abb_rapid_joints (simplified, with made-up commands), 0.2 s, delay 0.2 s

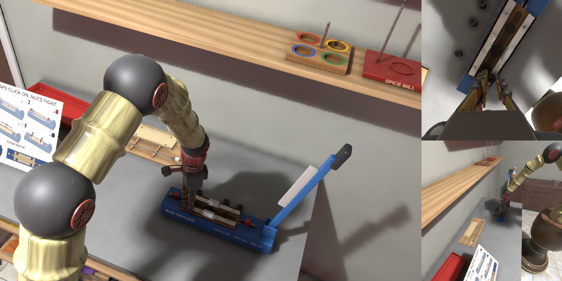R joints 3 19 37 92 0 31 50, 566 -23 98, 0 0 -100, -79 -61 0, 19. Torso joints 258. Base. Camera -121 -322 1081, 69 25 -68, 42 -90 9
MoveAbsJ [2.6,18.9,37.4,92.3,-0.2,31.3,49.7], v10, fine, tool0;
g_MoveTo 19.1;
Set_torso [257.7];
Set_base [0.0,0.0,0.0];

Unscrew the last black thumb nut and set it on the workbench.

MoveAbsJ [2.7,19.2,37.2,92.1,0.2,31.7,-9.0], v10, fine, tool0;
g_MoveTo 9.1;
Set_base [0.1,-0.1,0.0];
